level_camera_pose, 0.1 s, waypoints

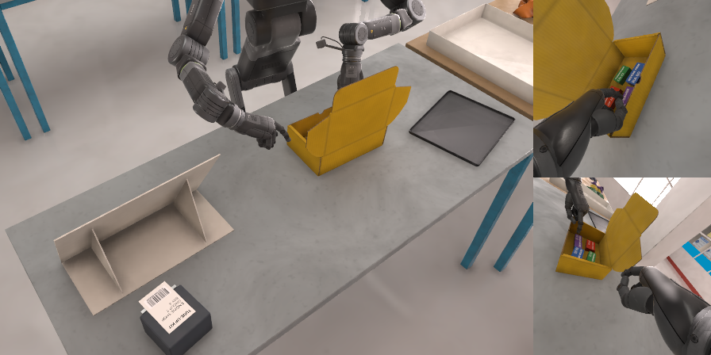R 8 955 1011, 20 98 2, 98 -20 8, 0, tips 33 78 94, 29 110 122, 5 40 64, -10 38 59, -22 38 54. L 264 1043 1322, 0 100 9, 3 -9 100, 0, tips 32 -78 94, 29 -109 121, 5 -40 64, -10 -37 59, -22 -38 55. Base. Camera 1117, 1 73 68, 100 -1 0
R502739503520598502598480508000t500500500i500500500m500500500r500500500l500500500 L566761581500600509503491600000t500500500i500500500m500500500r500500500l500500500 B500500500

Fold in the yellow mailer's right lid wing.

R513740492521598502597479512000r500499501 L566766581500600509503491600000l501501501 B500499500
